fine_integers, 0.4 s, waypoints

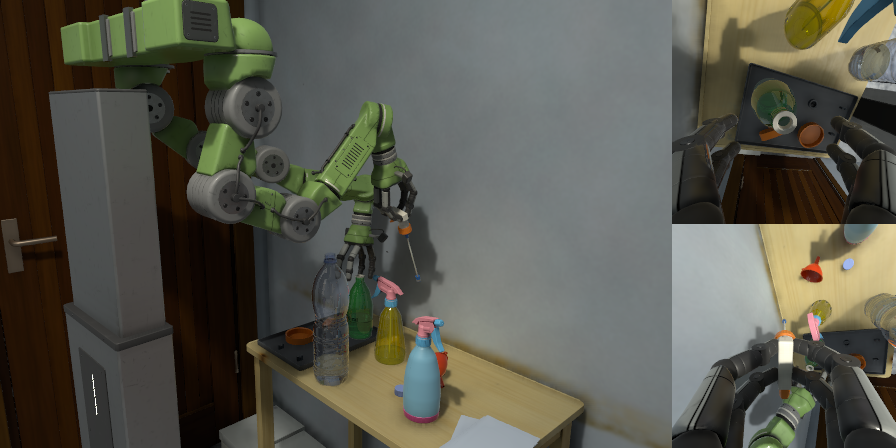R 522 -235 420, 40 0 -92, -88 28 -38, 9, tips 19 -10 146, 18 15 146, -18 13 145, -18 -12 145. L 579 -27 193, -21 -3 -98, -96 -17 21, 104, tips 18 60 147, 18 -60 147, -18 -60 147, -18 60 147. Base. Camera -505 -1035 681, 69 69 -22, 71 -71 -1
52210,-23468,41961,-16743,22339,-3462,904,1865,-1028,14613,1842,1476,14600,-1842,1319,14522,-1842,-1199,14511,57904,-2728,19349,22763,-19142,-2122,10440,1803,6012,14680,1842,-6028,14685,-1842,-6036,14687,-1842,6045,14690,0,0,0

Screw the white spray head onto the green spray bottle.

55495,-17105,41892,-21374,19832,-2429,0,1797,1743,12938,1742,-2327,12292,-1842,-2224,12305,-1842,2271,12320,57984,-1930,20489,22109,-18046,-165,10494,1810,5988,14687,1842,-6064,14678,-1842,-6072,14680,-1842,6080,14684,64,55,-4
